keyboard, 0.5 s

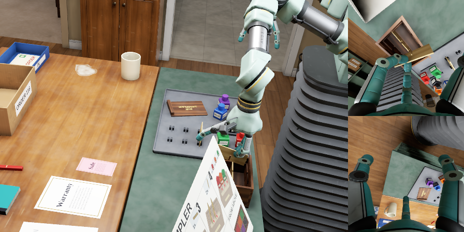R 403 615 1498, 0 100 0, -25 0 -97, 142, tips 0 -82 147, 71 41 147, -71 41 147. L 246 700 872, 0 100 -1, -96 0 28, 67, tips 0 112 126, 7 1 142, -7 1 142. Base. Camera 1635, 5 56 82, 100 -10 0

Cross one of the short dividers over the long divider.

R> s1 L> d7 f9 s12 i1 q5 z2
